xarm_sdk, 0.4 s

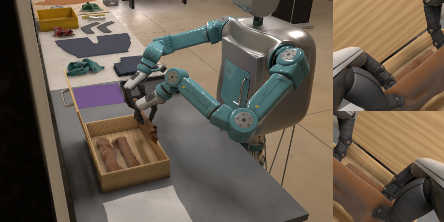R 542 -64 1050, -1 21 -98, 99 13 2, 12, tips 17 27 125, 22 54 126, 9 54 127. L 541 58 1048, 0 -21 -98, -100 8 -1, 12, tips 17 -28 125, 21 -55 126, 9 -55 126. Base. Camera 874 1184 1736, -31 -82 -48, -94 35 0
right.set_servo_cartesian([541.8, -64.3, 1049.8, 179.0, -11.9, 97.5])
right.set_gripper_position(108)
right.move_thumb(16.8, 26.7, 125.1)
right.move_index(21.6, 54.1, 126.1)
right.move_middle(8.8, 53.8, 127.0)
left.set_servo_cartesian([540.6, 58.0, 1048.0, -179.2, -12.0, -94.7])
left.set_gripper_position(109)
left.move_thumb(17.1, -27.9, 125.4)
left.move_index(21.2, -55.1, 125.7)
left.move_middle(9.2, -55.2, 125.7)
base.move(0.0, 0.0, 0.0)

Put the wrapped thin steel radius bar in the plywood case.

right.set_servo_cartesian([578.0, -69.2, 1045.4, 178.8, -11.8, 96.9])
right.set_gripper_position(0)
right.move_thumb(19.6, 67.5, 107.7)
right.move_index(18.7, 29.3, 113.6)
right.move_middle(4.7, 37.7, 118.2)
left.set_servo_cartesian([577.9, 53.1, 1043.0, -178.6, -11.9, -95.2])
left.set_gripper_position(0)
left.move_thumb(20.2, -69.6, 106.9)
left.move_index(19.2, -29.9, 112.9)
left.move_middle(5.4, -40.8, 118.1)
base.move(-0.1, 0.1, 0.0)
